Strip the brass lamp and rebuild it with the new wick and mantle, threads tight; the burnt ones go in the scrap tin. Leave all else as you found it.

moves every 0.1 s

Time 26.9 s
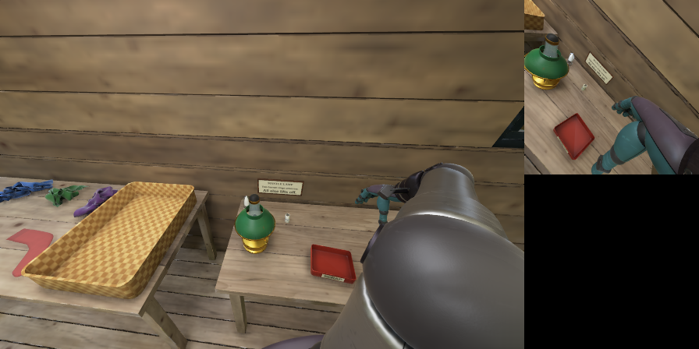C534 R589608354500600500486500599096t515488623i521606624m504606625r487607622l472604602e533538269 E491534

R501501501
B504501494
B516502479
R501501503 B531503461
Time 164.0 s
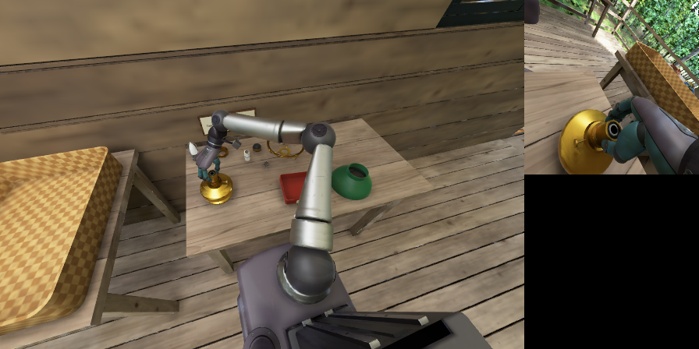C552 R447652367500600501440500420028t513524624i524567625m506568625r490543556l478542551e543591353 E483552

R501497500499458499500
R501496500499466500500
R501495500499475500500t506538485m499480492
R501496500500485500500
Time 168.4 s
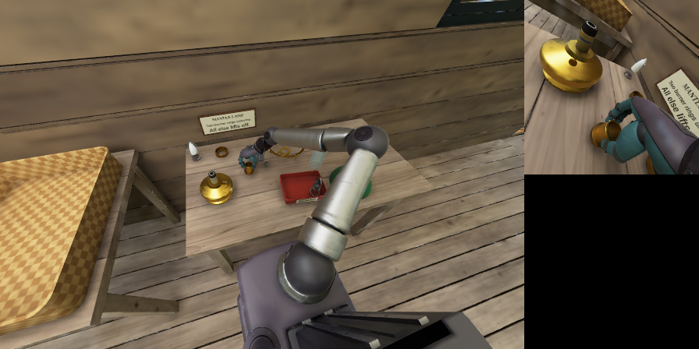C552 R483673397500600500404500526028t514524624i524567625m505567625r490543556l478542551e570584339 E483552

hold
R500504499
hold
hold
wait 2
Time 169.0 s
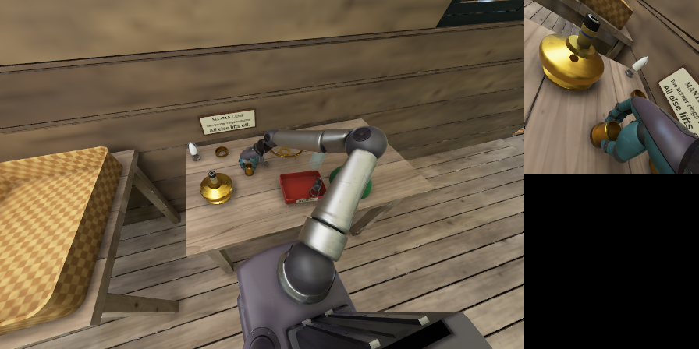C552 R483675397500600500404500526028t514524624i524567625m505567625r490543556l478542551e570585340 E483552

R499500499
hold
Rt505536486m501482492
hold
hold
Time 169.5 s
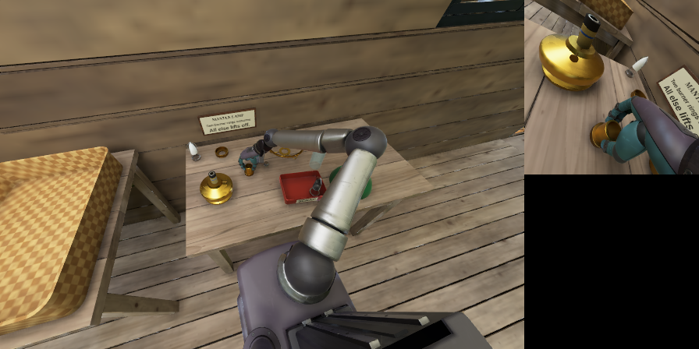C552 R483675397500600500404500526028t514524624i524567625m507567625r490543556l478542551e570585340 E483552

Rt502519495i498490497m499490497
Rt500501500i499500500m499500500
Rt500498500i500502500m499502500
R500500499500499500500t500497500i500504500m499504500
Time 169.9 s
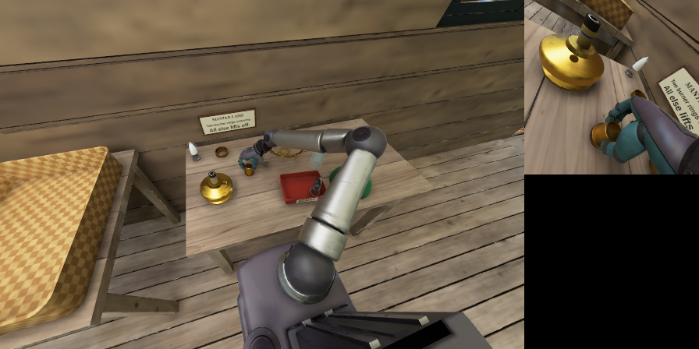C552 R483675397500600500404500526032t514521624i524568625m506569625r490543556l478542551e570585340 E483552

Rt501491499i500510500m500510500r500499502l500499501
R500498500500499500500t501486500i500515500m500516500r501497503l500500503
R500492500t501491500i500510500m500510500r500499505l500499503
R500485499t500497500m500504500r500499504l501498506
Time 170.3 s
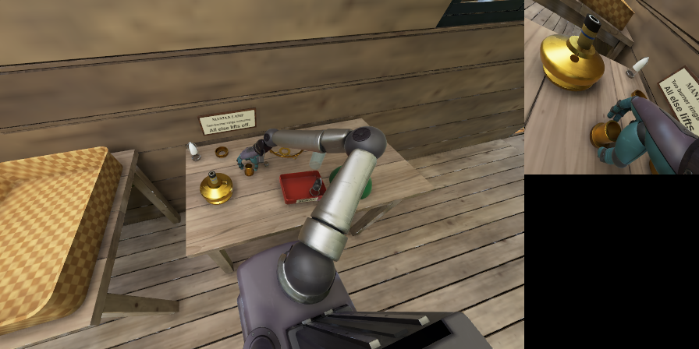C552 R483675397500600500403500525058t515509624i524582625m506583625r490541559l478541554e570585340 E483552

R499472499t500501500
R497461497500499500500r500500502l500500503e501483490
R490449491500496500500r500500502l500500502e499479489
R482441483500494500500r500500502e495475488
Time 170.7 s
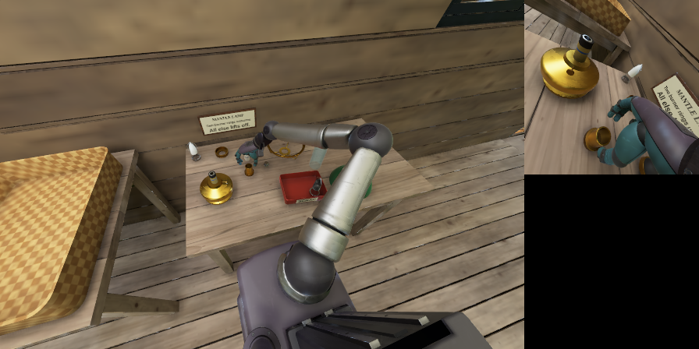C552 R482664396500600500403500524058t515510624i524582625m506583625r490541563l478540558e570580337 E483552

R470439473500491500500r500500502
R460443465500490500500r500500502
R451450458500489500500r500500502
R447457454500489500500
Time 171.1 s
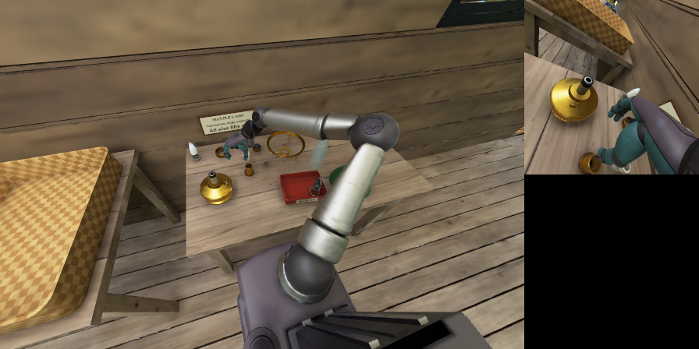C552 R470644386500600500401500513058t515510624i524582625m506583625r490540565l478539559e565570333 E483552

R445467452500489500500
R447478453500490500500
R455493460499492500500
R467507471499495500500
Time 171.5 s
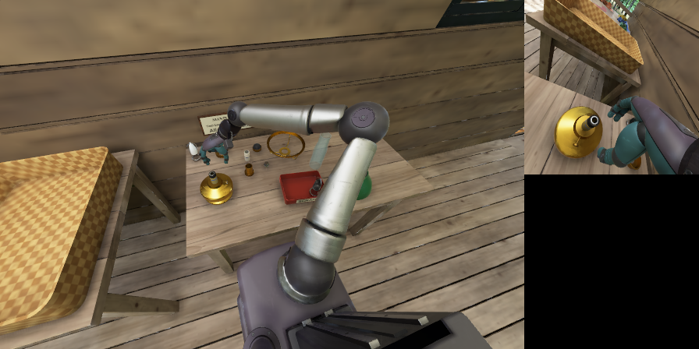C552 R452636371500600500400500501057t515510624i524582625m506583625r490541566l478539559e555564333 E483552

R481517483e488506510
R492521491500499501500
R498516497
hold
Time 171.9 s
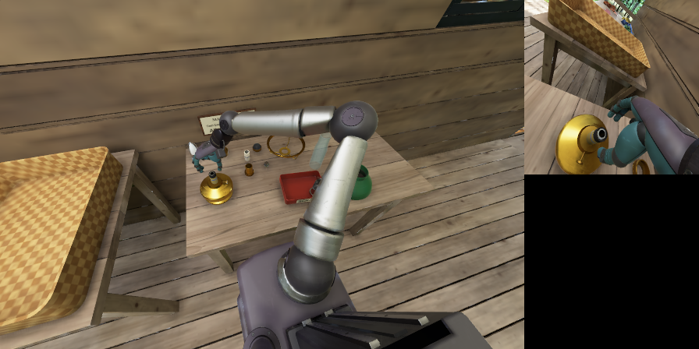C552 R447642367500600500400500499057t515510624i524582625m506583625r490541566l478539559e552566336 E483552

hold
hold
R501500499
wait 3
R501505499t500504500i500496500m500496500
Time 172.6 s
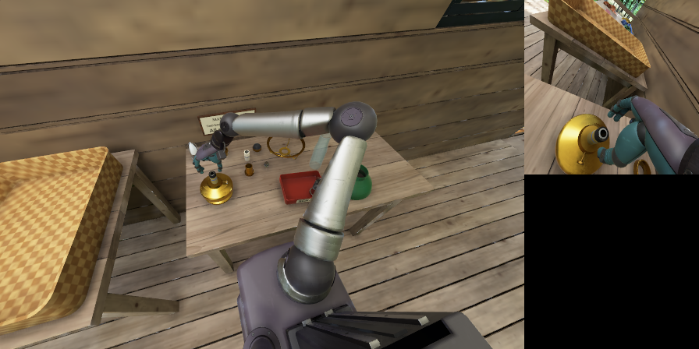C552 R447643367500600500400500499057t515510624i524582625m506583625r490541566l478539559e552566336 E483552

R501512499t500505500i500498500m500498500l501500500
R501518499t500504500i500497500m500497500
R501521499t500504500i500498500m500498500
R501518499t500499500i500499500m500499500
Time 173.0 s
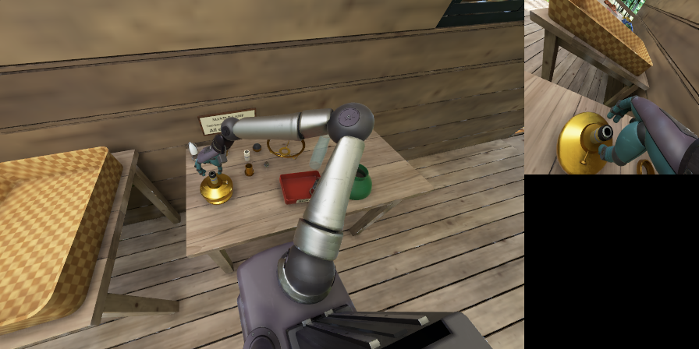C552 R447648367500600500400500499049t515515624i524579625m506580626r490541566l479539559e552568338 E483552

R501514499t500499500m500499500
R501508499t500499500
hold
hold
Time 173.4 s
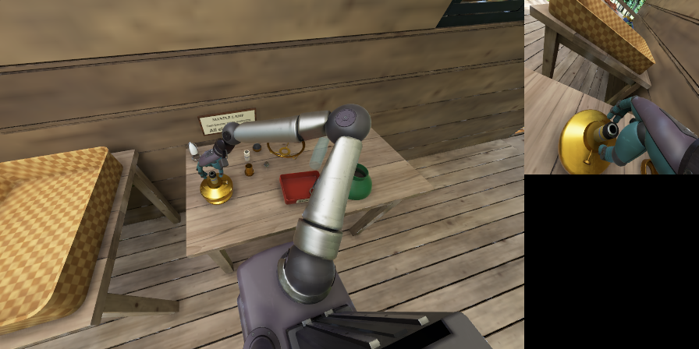C552 R447652367500600500400500499049t515515624i524579625m506579625r490541566l479539559e551569339 E483552

hold
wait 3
R500499499500499500500t500512500i500488500m500488500
hold
Rt500511500i500487500m500487500
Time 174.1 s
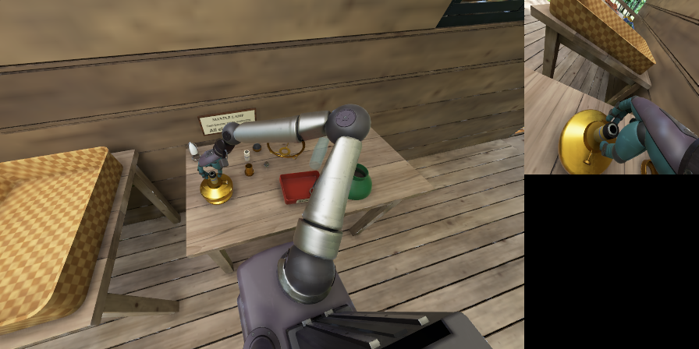C552 R447652367500600500400500499031t515523624i524570626m506569626r490541566l479539559e551569339 E483552

Rt500509500i500494500m500494500
Rt500499500i500495500m500498500
Rt501503499i499498499m500498499
Rt501508498i499496499m500496498r500500497l500500498
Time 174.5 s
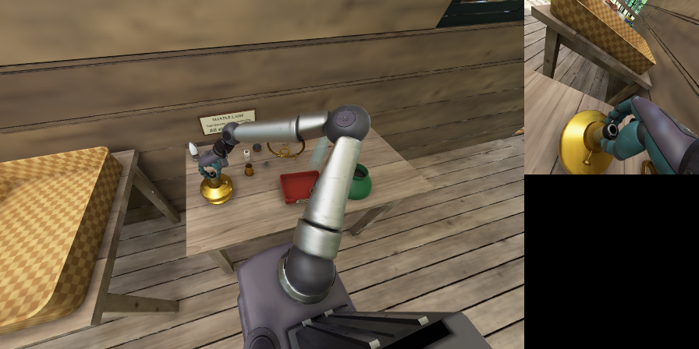C552 R447652367500600500400500498025t515525625i524564626m506565626r490541566l479539559e551569339 E483552

R501499500500499500500t501512497i499496498m500495497
R501493500i499495498r500500497l501500497
R501486500t501512497i499493498m500493498r500500497
R501476499l501500498
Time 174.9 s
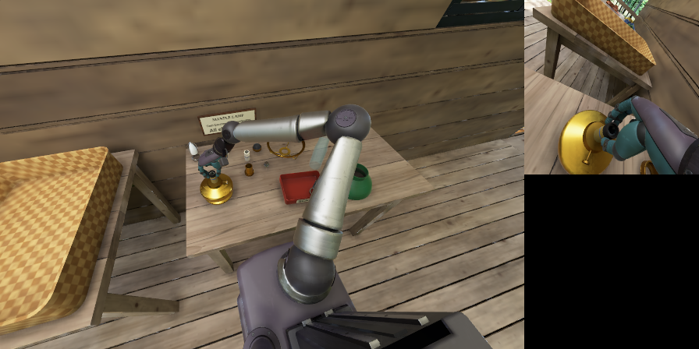C552 R447650367500600500400500498022t515527624i524565625m506565625r490540562l479540556e552569339 E483552

R501467499r500500497l500500498
R501462499
R501460500r500501497l500500498
R504460499500501500500
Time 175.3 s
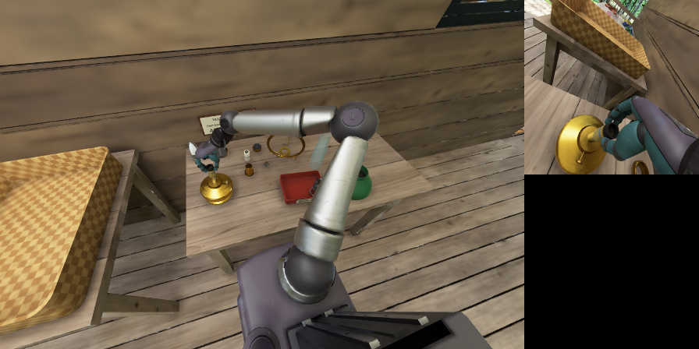C552 R447639367500600500400500498022t515527624i524564625m506564626r490541559l479540554e553565335 E483552

R509461499500502500500t500512497r500501498l500501498
R525466500500506500500
R541472500500510500500e530484467
R559482501500516500500r500501499l500501499e540483456
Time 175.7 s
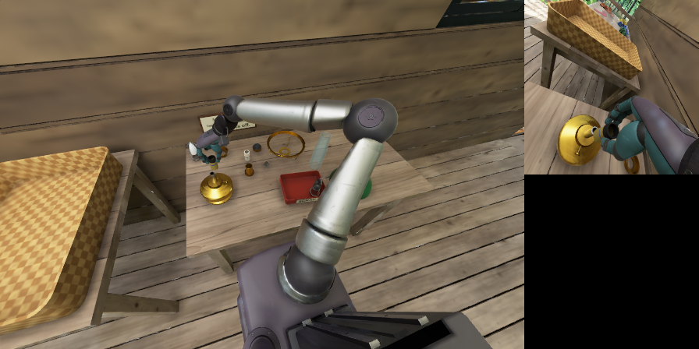C552 R454627367500600500400500503022t515527624i524564625m506564626r490541557l479541552e558559327 E483552

R571492501500520500500e544483447
R577501501500523500500e542485441
R578507501500524500500r499501499e537488439
R578511501500524499500e532491440
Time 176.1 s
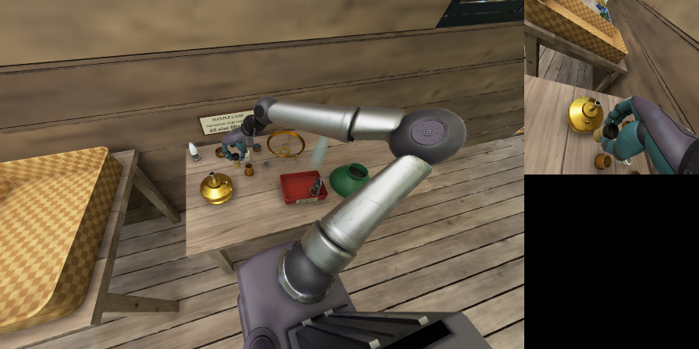C552 R478626368499600500404499528022t515527624i524564625m506564626r490542556l478541551e572554308 E483552

R578513501499524499500
R578516501499524499500
R577518501500524500500
R576520500500524500500
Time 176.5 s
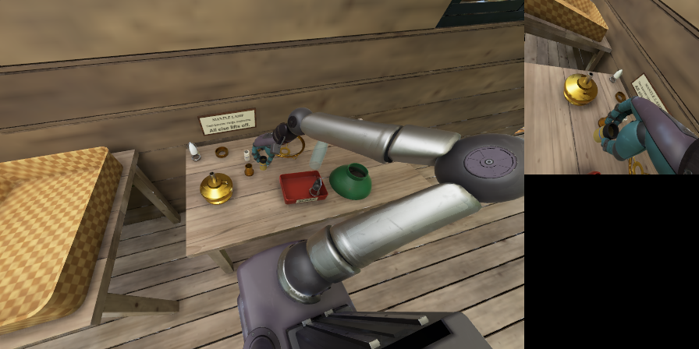C552 R504631368500600500416500554022t515527624i524564625m506564626r490543556l478542551e580553289 E483552

R575522500500524500500
R574524501500523499500
R570525501500521499500
R560525501500516499500
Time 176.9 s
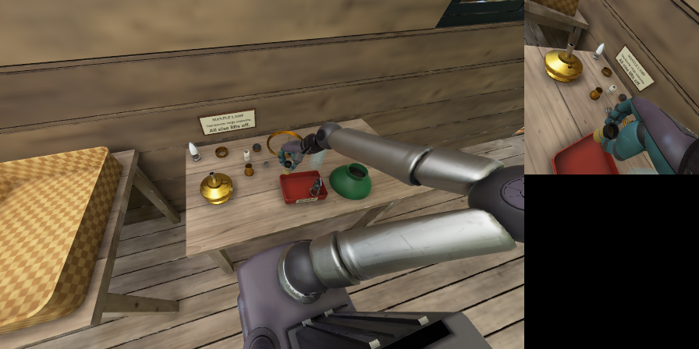C552 R529639369500600500433500574022t515527624i524564625m506564626r490543556l478542551e583553276 E483552

R547523500500511499500
R529521500
R514518500
R505513500
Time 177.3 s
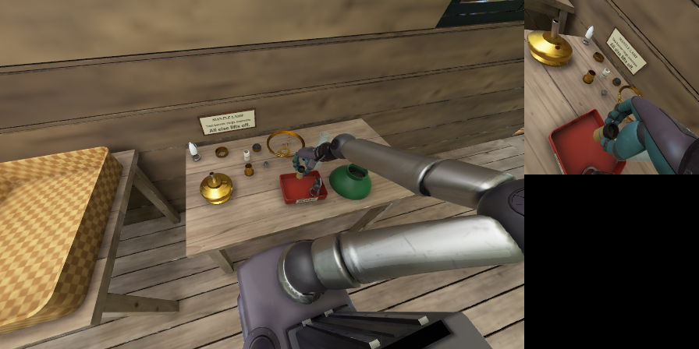C552 R542646369500600500441500580022t515527624i524564625m506564626r490543556l478542551e586555274 E483552

R501506500500500500500
hold
R499500499
hold
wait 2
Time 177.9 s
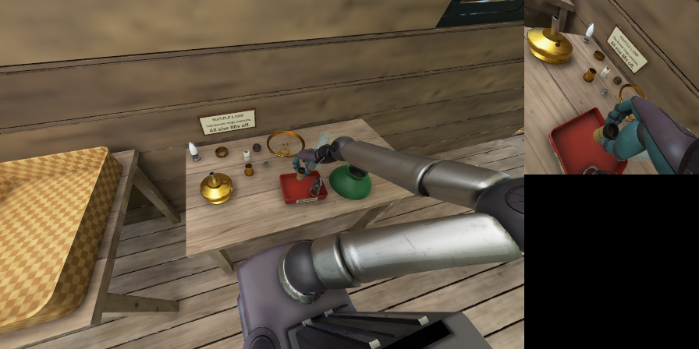C552 R542648369500600500441500581022t515527624i524564625m506564626r490543556l478542551e587556275 E483552

R499510500
R499522500
R498537500
R498545500
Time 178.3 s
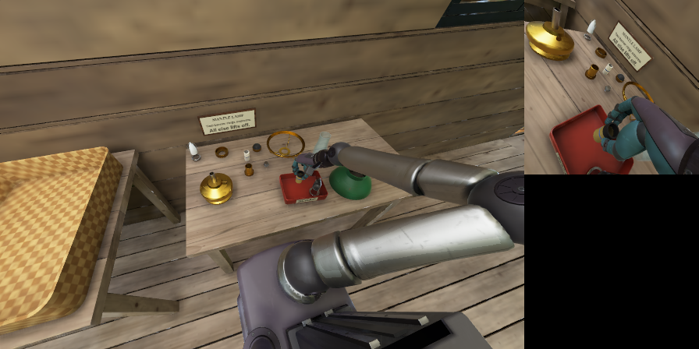C552 R542656369500600500441500580022t515527624i524564625m506564626r490543556l478542551e588557278 E483552

R498549500
R499547500
R499537499
R500526499
